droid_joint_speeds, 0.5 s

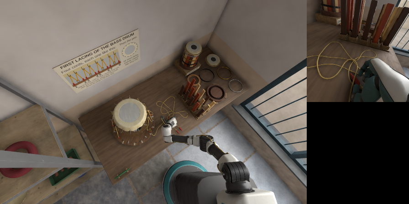R joints -4 33 65 -3 -86 160, 221 -631 9, 17 -39 -90, -91 -41 0, 13, tips 18 28 107, 18 67 108, 6 43 74, -10 40 66, -21 39 60. Torso joints 400. Base. Camera 437 -241 1405, -6 -38 -92, -100 7 3

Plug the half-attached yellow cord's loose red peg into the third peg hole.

[0.05, -0.04, -0.13, -0.05, 0.08, 0.00, 0.87, 0.000, 0.000, 0.000, 0.000, 0.000, 0.000, 0.000, 0.000, 0.000, 0.000, 0.000, 0.000, 0.000, 0.000, 0.000, 0.000, 0.000, 0.000, 0.000]
